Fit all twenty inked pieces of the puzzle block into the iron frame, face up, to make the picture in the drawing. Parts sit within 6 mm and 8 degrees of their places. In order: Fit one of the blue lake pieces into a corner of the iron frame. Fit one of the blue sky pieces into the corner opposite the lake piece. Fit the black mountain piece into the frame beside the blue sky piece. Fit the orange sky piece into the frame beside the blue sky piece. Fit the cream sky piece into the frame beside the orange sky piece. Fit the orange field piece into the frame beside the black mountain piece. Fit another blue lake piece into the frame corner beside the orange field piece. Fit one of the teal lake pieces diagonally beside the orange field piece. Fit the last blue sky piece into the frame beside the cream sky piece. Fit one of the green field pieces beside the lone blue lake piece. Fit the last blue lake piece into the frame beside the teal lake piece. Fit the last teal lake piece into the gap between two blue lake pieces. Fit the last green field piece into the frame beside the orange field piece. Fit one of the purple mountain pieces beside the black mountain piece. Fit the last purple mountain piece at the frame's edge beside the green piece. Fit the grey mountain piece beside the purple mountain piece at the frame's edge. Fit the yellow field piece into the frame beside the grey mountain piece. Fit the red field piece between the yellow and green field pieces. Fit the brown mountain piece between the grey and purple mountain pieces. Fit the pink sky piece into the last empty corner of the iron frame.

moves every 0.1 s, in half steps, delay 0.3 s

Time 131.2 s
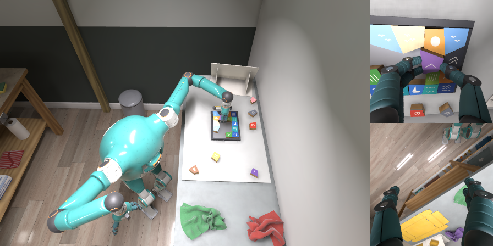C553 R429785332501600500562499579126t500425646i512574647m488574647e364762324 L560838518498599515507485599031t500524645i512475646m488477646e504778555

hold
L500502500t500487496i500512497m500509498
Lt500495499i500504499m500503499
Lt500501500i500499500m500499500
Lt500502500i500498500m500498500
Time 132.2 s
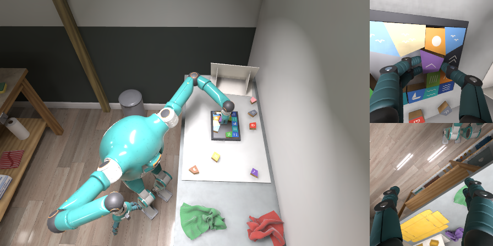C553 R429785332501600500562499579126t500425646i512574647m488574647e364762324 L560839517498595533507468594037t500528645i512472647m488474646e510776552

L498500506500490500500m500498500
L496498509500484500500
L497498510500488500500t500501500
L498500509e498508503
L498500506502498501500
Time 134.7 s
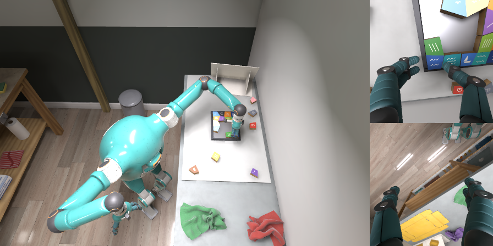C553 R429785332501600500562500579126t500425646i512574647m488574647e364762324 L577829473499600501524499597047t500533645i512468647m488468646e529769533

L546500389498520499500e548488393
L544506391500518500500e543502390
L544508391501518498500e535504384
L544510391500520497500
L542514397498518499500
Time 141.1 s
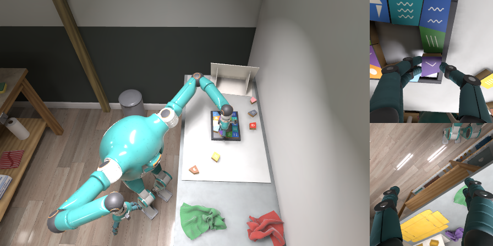C553 R429785332501600500562499579126t500425646i512574647m488574647e364762324 L556837486498600501498501400032t500524645i512475647m488475646e515773547

L500508500
L500512500
L501510498
L504506495
L502504497501500498500
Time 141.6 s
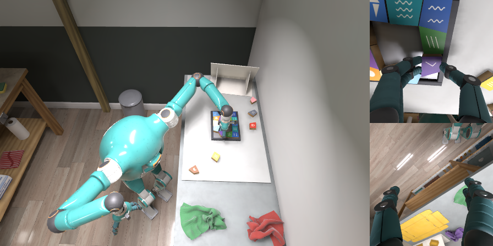C553 R429785332501600500562499579126t500425646i512574647m488574647e364762324 L556839486498600500498500400032t500524645i512475647m488475646e515773547

L501504498t500486496i500512497m500511497
L500502500t500495499i500504499m500504499
Lt500501500i500499500m500499500
Lt500502500i500498500m500498500
Lt500503500i500497500m500497500
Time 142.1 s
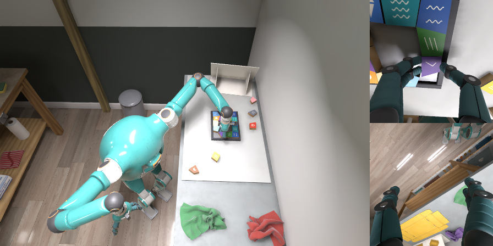C553 R429785332501600500562499579126t500425646i512574647m488574647e364762324 L556840485499600501498501400034t500525645i512474647m488474646e516773547

Lt500503500i500497500m500497500
Lt500503500
Lm500499500
hold
hold
L500478500
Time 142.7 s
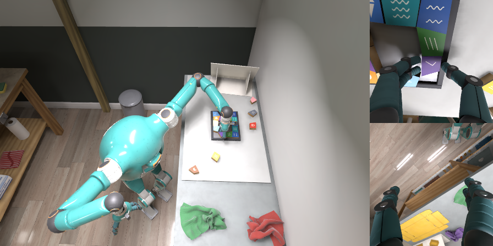C553 R429785332501600500562499579126t500425646i512574647m488574647e364762324 L556840485499600501498501400042t500529645i512471647m488470646e516773547

L503458502
L521452516500490500500t500501500
L544458531499480502500t500504500i500496500m500497500
L571470548500466500500t500506500i500495500m500495500
L588486559500456500500i500495500
L595494564500454500500
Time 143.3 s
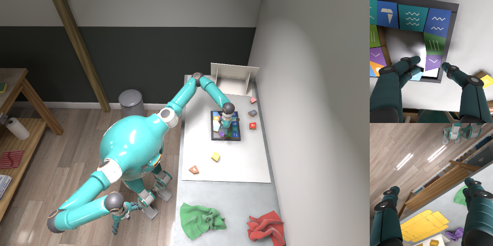C553 R429785332501600500562499579126t500425646i512574647m488574647e364762324 L563830490499600500509500400045t500531645i512469647m488469646e516772547

L590498563500456497500
L578500553500462497500
L560500543501468498500
L541498528501478498500
L525498516501488498500
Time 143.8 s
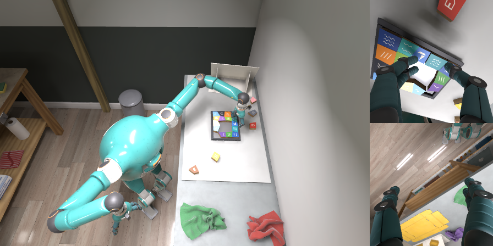C553 R429785332501600500562499579126t500425646i512574647m488574647e364762324 L587828505499600499547500412053t500535645i512466647m488466646e521771542

L512498507
hold
hold
hold
B497503498
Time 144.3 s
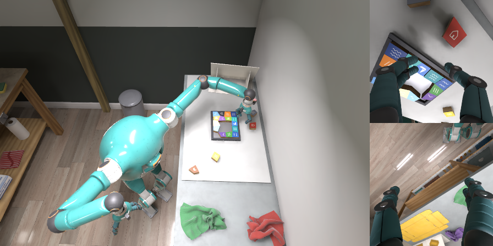C553 R429785332501600500562499579126t500425646i512574647m488574647e364762324 L592828508499600500554500416053t500535645i512466647m488466646e524771539

B492508494
B487514490
B482520486
B477525483
B473529479
B470532477
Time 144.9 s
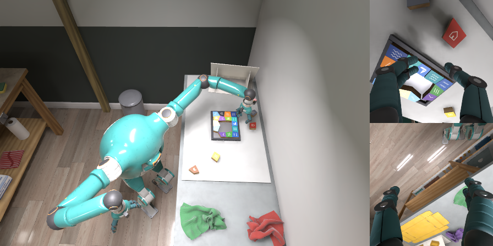C553 R425785339501600501564499577126t500425646i512574647m488574647e360762333 L592828510500600500552500414053t500535645i512466647m488466646e526771544

B469535476
B468536475
B467536474
B467536475
B469534476
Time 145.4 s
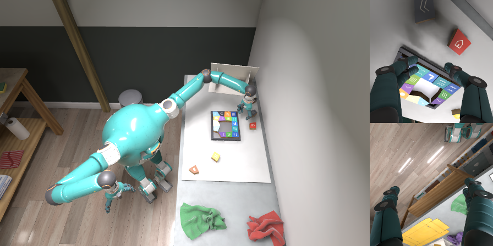C553 R414785363501600500571499571126t500425646i512574647m488574647e348762362 L596828519499600500544500410053t500535645i512466647m488466646e532771558

B472531478
B475527480
B479523483
B483518487
B488513491
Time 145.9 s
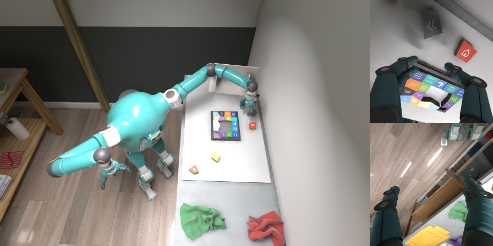C553 R405785388501600500577499564126t500425646i512574647m488574647e339762393 L600828527499600500536500407053t500535645i512466647m488466646e540771572

B493507495
L500500497
hold
hold
hold
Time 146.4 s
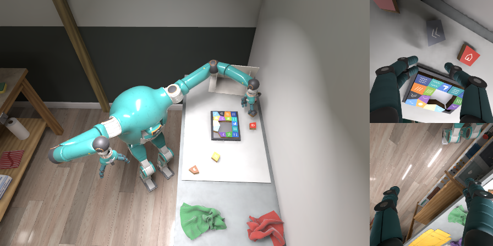C553 R403785397501600500579500562126t500425646i512574647m488574647e337762404 L601828530499600500533500406053t500535645i512466647m488466646e543771576

hold
hold
hold
L509502502500496500500
L521502506500492500500
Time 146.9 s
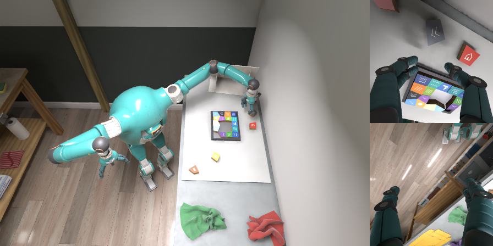C553 R403785397501600500578499562126t500425646i512574647m488574647e337762404 L601828530499600500533500406053t500535645i512466647m488466646e543771576

L540504510500488500500
L554508515500482500500
L552518514500480500500
L542526511501482498500
L525526506501488498500
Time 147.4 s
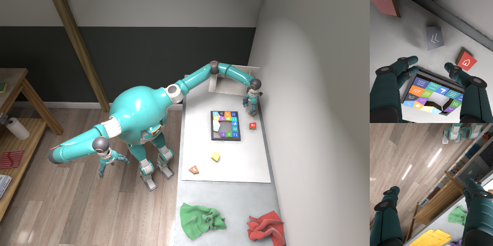C553 R402785397501600500578499562126t500425646i512574647m488574647e337762404 L608829531499600500540500408053t500535645i512466647m488466646e546772571

L512520501500492500500
L504510501
hold
hold
hold
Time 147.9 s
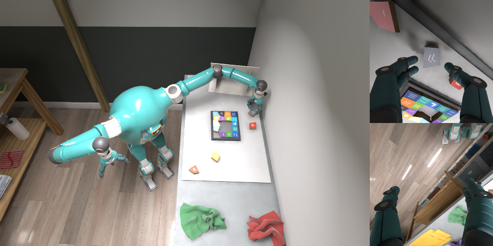C553 R403785397501600500578499562126t500425646i512574647m488574647e337762404 L616834533499600500551500414053t500535645i512466647m488466646e549773566

hold
L498512499
L500524497
L501530498
L500528500t500496500i500504500m500504500
L500520500t500488500i500512500m500512500
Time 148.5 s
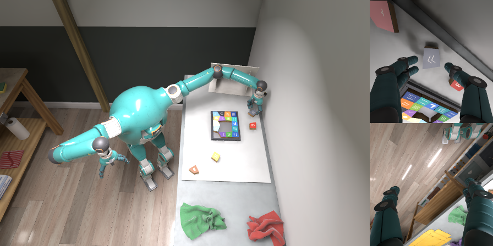C553 R402785397501600500578499562126t500425646i512574647m488574647e337762404 L615836533499600500551500414053t500535645i512466647m488466646e549774566

L500514500t500495499i500504499m500504499
Lt500498500i500502500m500502500
Lt500499500i500501500m500501500
Lt500490498i500508499m500508499
Lt500483495i500514497m500513497
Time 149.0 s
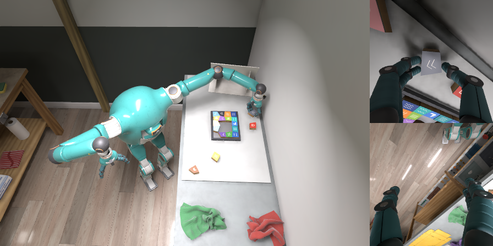C553 R403785397501600500578499562126t500425646i512574647m488574647e337762404 L615842533499600500551500414041t500529645i512472646m488471646e549774566

Lt500480494i500516496m500516496
Lt500481494
Lt500481494m500516496
hold
hold
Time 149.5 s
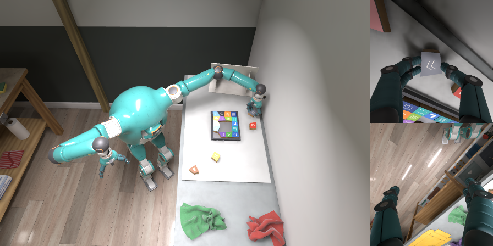C553 R403785397501600500578499562126t500425646i512574647m488574647e337762404 L615842533499600500551500414035t500526645i512475646m488473646e549774566

L500484500
L497468498
L481450488501492498500
L461442476503484500500
L434450458502474501500
L412464441500466500500
L400480433500462500500
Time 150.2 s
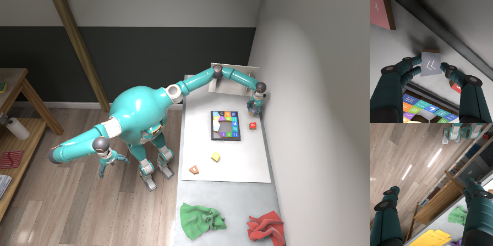C553 R403785397501600500578499562126t500425646i512574647m488574647e337762404 L613834531500600500554500416035t500526645i512475646m488473646e547772569

L396492432499462502500
L396500432499462502500
L396504432499462502500
L398508433500464503500
L399514434499464504500
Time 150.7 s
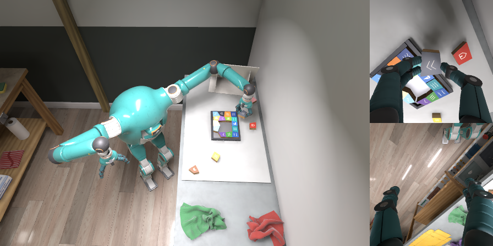C553 R403785397501600500578499562126t500425646i512574647m488574647e337762404 L585827514500600501580500440035t500526645i512475646m488473646e543770575

L415520444499468502500
L434524455499474502500
L456520472499482502500
L475516484499490502500
L488508493
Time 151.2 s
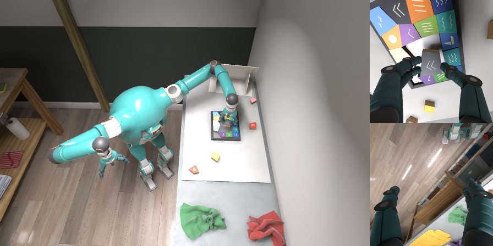C553 R402785397501600500578499562126t500425646i512574647m488574647e337762404 L562830500500600501594500465035t500526645i512475646m488473646e545770571

hold
hold
hold
hold
L501508498
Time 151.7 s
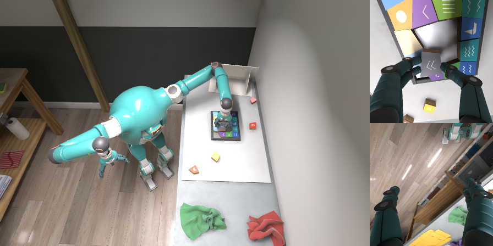C553 R403785397501600500578499562126t500425646i512574647m488574647e337762404 L556833497499600501596501471035t500526645i512475646m488473646e546771570

L501518498500498503500
L504520501500498513500
L507516500500500523500
L508512499500500527500
L508508499501500526500
L504504498501500518500
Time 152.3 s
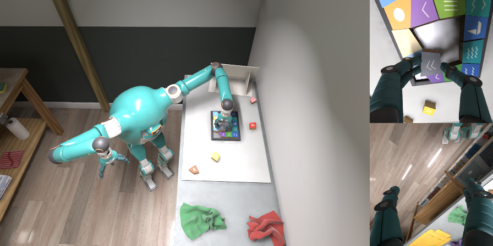C553 R402785397501600500578499562126t500425646i512574647m488574647e337762404 L557836497493600501596508472035t500526645i512475646m488473646e547771569

L496502495500500510500
hold
L498502499t500486496i500511497m500512497
Lt500495499i500504499m500504499
Lt500501500i500499500m500499500
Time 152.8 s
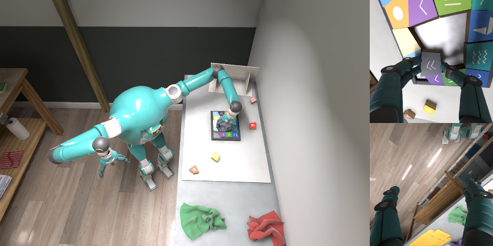C553 R403785397501600500578499562126t500425646i512574647m488574647e337762404 L557838496475597502593524472035t500526645i512475646m488473646e549773565

Lt500502500i500498500m500498500
Lt500503500i500497500m500497500
Lt500503500i500496500m500496500
Lm500497500
Lt500502500i500497500m500499500
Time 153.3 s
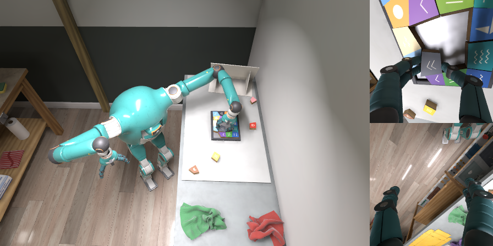C553 R403785397501600500578499562126t500425646i512574647m488574647e337762404 L557838496476597502593524472040t500529645i512472647m488471646e549773565

Lt500502500
L496498499
L490498500
L490498500
L493500500
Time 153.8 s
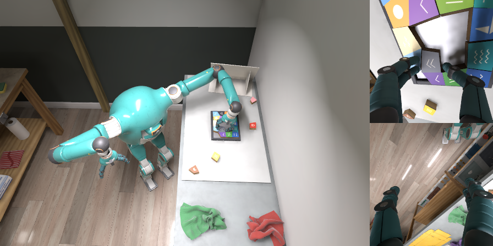C553 R403785397501600500578499562126t500425646i512574647m488574647e337762404 L556838496476597502593524472046t500532645i512469647m488469646e549773566

L494500501
hold
L503494500
L506490499
L504492501
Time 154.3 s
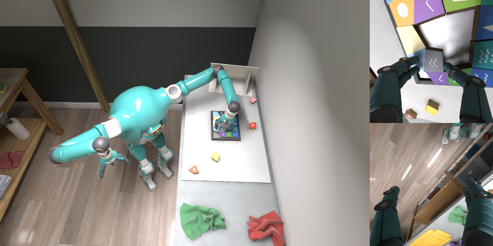C553 R403785397501600500578499562126t500425646i512574647m488574647e337762404 L555838496476597502593524472047t500533645i512469647m488469646e548772566

hold
hold
hold
L500478500
L499460494
L491464468499504492500
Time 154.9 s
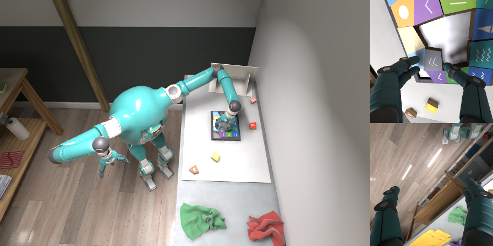C553 R403785397501600500578499562126t500425646i512574647m488574647e337762404 L556836496476597502593524472047t500533645i512469647m488469646e548772566

L483478440500506483500t500503500i500496500m500496500
L476486412500510480500
L471494396498512479500i500497500m500497500
L470498390497512478500e522496401
L470500390497512480500
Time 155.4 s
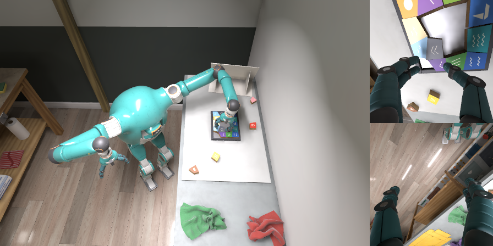C553 R403785397501600500578499562126t500425646i512574647m488574647e337762404 L553829487484599502594516469049t500534645i512467647m488467646e552772557

L472504394498512489500
L474514401498512496500
L480520420498512499500
L484524441500510500500
L490520460
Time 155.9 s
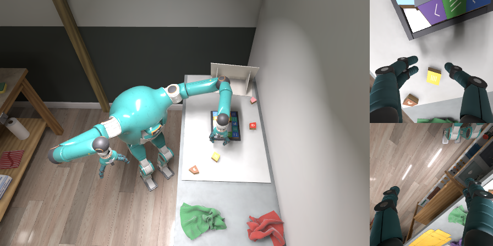C553 R402785397501600500578499562126t500425646i512574647m488574647e337762404 L545830455500600501590501457053t500536645i512466647m488466646e555773529

L494514478497502500500
L497508490
hold
L502500501500500500500
L502500501
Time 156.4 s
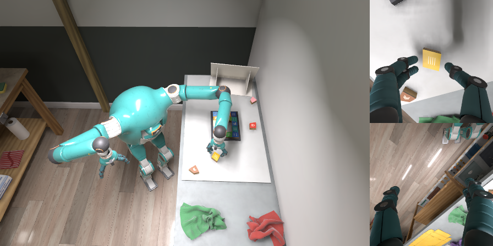C553 R403785397501600500578499562126t500425646i512574647m488574647e337762404 L542834445499600501588501453053t500536645i512466647m488466646e554776519

hold
hold
L500512500
L500524500
L500530500
L500528500t500496500i500504500m500504500
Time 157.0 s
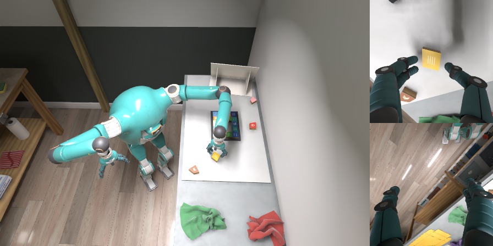C553 R402785397501600500578499562126t500425646i512574647m488574647e337762404 L542835445499600501588501453053t500536645i512466647m488466646e554776519

L500522500t500492500i500507500m500507500
L500512500t500495499i500504499m500504499
L500506500t500498500i500503500m500502500
Lt500496500i500505500m500505500
Lt500501501m500504501
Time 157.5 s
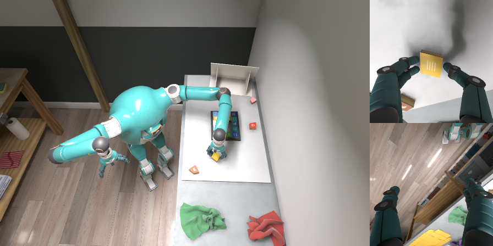C553 R403785397501600500578499562126t500425646i512574647m488574647e337762404 L542842445499600501588501453043t500530645i512470646m488470646e555779519

Li500499500m500504500
Lt500494499i500504499m500504499
Lt500484496i500509498m500508498
Lt500478493i500515496m500513496
Lt500480493
Lt500480494i500517496m500516496
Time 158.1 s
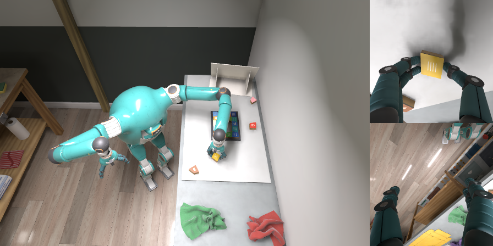C553 R403785397501600500578499562126t500425646i512574647m488574647e337762404 L542842445499600501588501453040t500529646i512472646m488472647e555779519

Lt500481494
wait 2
L500484500
L500466503500502500500e497480500
L506452515500510500500e496472515
L514446531500518500500
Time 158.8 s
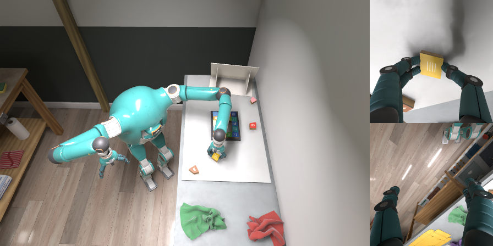C553 R403785397501600500578499562126t500425646i512574647m488574647e337762404 L542841445499600501588501453038t500528645i512472647m488472647e555778519

L527450558500530500500
L539460582499542502500
L545478594499546502500
L547490598500546500500
L547498600500546500500
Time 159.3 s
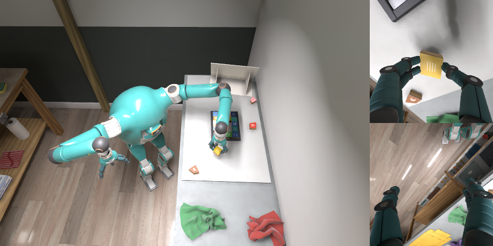C553 R402785397501600500578499562126t500425646i512574647m488574647e337762404 L547829455499600500578501438038t500528645i512472647m488472647e555773532

L546502599500546500500
L544510595501546498500
L540514587503542500500
L533520572503536500500
L525524554500528500500
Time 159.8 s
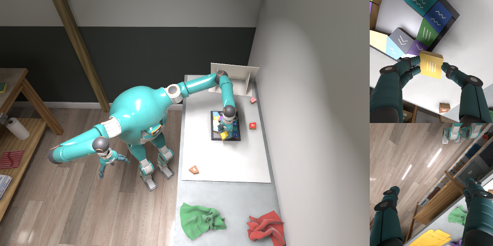C553 R403785397501600500578499562126t500425646i512574647m488574647e337762404 L561828484499600500541500409038t500528645i512473647m488473647e551772558

L516520535500520500500
L510512520501512498500
L504506508
hold
hold
